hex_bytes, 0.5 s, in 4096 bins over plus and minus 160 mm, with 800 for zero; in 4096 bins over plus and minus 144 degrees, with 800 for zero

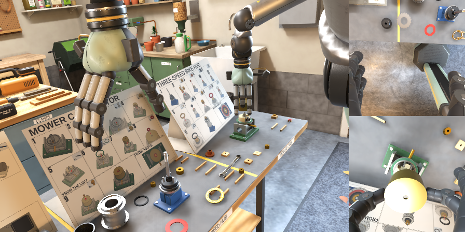R 223 399 1010, 0 100 1, -21 1 -98, 52, tips 0 -37 136, 23 78 145, 0 33 133, -23 79 145. L -99 175 425, 0 100 -1, 68 0 73, 126, tips 0 76 145, 23 -74 147, 0 -74 147, -23 -74 147. Base. Camera 535, -4 39 92, 99 11 0

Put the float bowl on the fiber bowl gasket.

8367C987F800800800B3C800800800800800800800800800800800800807801802800800800000800800800800800800800800800800800800800800800
